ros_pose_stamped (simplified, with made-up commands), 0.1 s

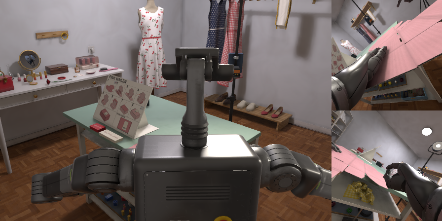R 507 -279 841, 59 46 -67, 54 39 74, 0, tips 33 78 95, 29 110 121, 5 40 64, -10 38 59, -22 37 54. L 428 71 750, 33 -20 -92, -77 50 -39, 29, tips 56 -104 74, 27 -143 97, 4 -153 102, -18 -145 97, -40 -123 85. Base. Camera -577 80 1516, 93 -2 -37, -2 -100 0
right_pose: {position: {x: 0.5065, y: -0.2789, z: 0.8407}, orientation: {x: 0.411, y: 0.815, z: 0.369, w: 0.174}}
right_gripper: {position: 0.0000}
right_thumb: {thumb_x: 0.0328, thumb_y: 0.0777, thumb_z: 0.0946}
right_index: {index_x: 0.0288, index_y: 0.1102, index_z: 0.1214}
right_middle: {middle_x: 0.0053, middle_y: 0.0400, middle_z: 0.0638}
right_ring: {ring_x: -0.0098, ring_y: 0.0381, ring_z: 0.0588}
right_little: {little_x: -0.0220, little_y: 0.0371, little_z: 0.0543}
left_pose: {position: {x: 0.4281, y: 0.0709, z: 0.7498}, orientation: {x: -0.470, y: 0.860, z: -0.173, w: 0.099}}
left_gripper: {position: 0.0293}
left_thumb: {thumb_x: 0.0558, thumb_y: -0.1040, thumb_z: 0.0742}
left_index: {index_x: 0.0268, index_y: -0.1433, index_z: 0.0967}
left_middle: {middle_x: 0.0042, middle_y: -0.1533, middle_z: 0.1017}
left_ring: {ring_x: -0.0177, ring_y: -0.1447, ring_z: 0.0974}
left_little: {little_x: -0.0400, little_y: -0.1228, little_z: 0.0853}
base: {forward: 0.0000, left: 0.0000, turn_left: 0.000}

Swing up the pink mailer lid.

right_pose: {position: {x: 0.5186, y: -0.3005, z: 0.8149}, orientation: {x: 0.379, y: 0.791, z: 0.435, w: 0.203}}
right_thumb: {thumb_x: 0.0327, thumb_y: 0.0778, thumb_z: 0.0944}
right_middle: {middle_x: 0.0052, middle_y: 0.0399, middle_z: 0.0643}
right_ring: {ring_x: -0.0099, ring_y: 0.0376, ring_z: 0.0588}
right_little: {little_x: -0.0218, little_y: 0.0371, little_z: 0.0542}
left_pose: {position: {x: 0.4239, y: 0.0731, z: 0.7353}, orientation: {x: -0.476, y: 0.864, z: -0.143, w: 0.079}}
left_gripper: {position: 0.0147}
left_thumb: {thumb_x: 0.0549, thumb_y: -0.1039, thumb_z: 0.0736}
left_index: {index_x: 0.0277, index_y: -0.1369, index_z: 0.1039}
left_middle: {middle_x: 0.0062, middle_y: -0.1342, middle_z: 0.1187}
left_ring: {ring_x: -0.0188, ring_y: -0.1405, ring_z: 0.1019}
left_little: {little_x: -0.0400, little_y: -0.1227, little_z: 0.0854}
base: {forward: -0.0001, left: -0.0001, turn_left: 0.000}
